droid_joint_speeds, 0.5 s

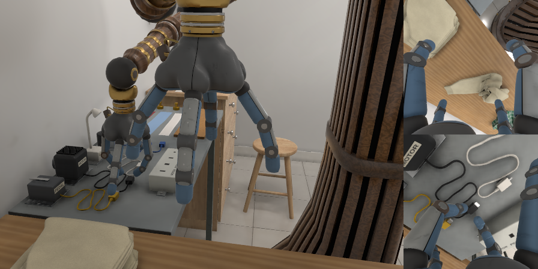R joints -1 59 -100 71 62 -72 -106, 574 182 41, 0 0 -100, -100 -10 0, 27, tips 0 -23 179, 144 0 160, 0 23 178, -144 0 160. L joints -16 65 103 137 -63 -99 -32, 298 541 271, 0 0 -100, 0 -100 0, 195, tips 0 110 179, 110 0 179, 0 -110 179, -110 0 179. Torso joints 526. Camera 213 1013 484, 16 -92 -35, -98 -18 2

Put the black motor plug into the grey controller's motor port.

[-0.04, -0.05, 0.00, -0.10, -0.02, 0.06, -0.04, 0.86, 0.000, 0.000, 0.000, 0.000, 0.000, 0.000, 0.000, 0.000, 0.000, 0.000, 0.000, 0.000, 0.00, 0.00, 0.00, 0.00, 0.00, 0.00, 0.00, 0.00, 0.000, 0.000, 0.000, 0.000, 0.000, 0.000, 0.000, 0.000, 0.000, 0.000, 0.000, 0.000, 0.000]
